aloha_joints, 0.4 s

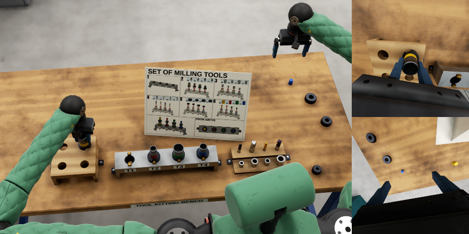R joints 101 44 -89 90 -82 98 -133, 851 -250 1061, 0 0 -100, 0 100 0, 110. L joints 109 90 -106 118 -89 92 20, 577 585 924, 0 0 -100, -14 -99 0, 36. Torso joints 566. Base. Camera -387 272 2426, 57 -3 -82, -5 -100 0
[1.894, 1.566, -1.848, 2.054, -1.555, 1.603, 0.351, 0.32, 1.769, 0.762, -1.560, 1.572, -1.431, 1.713, -2.320, 1.00, 0.566, 0.000, 0.000, 0.000]

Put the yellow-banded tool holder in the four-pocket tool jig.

[1.938, 1.549, -1.745, 2.044, -1.479, 1.732, 0.286, 0.00, 1.769, 0.764, -1.560, 1.574, -1.431, 1.713, -2.320, 1.00, 0.566, 0.000, 0.000, 0.000]
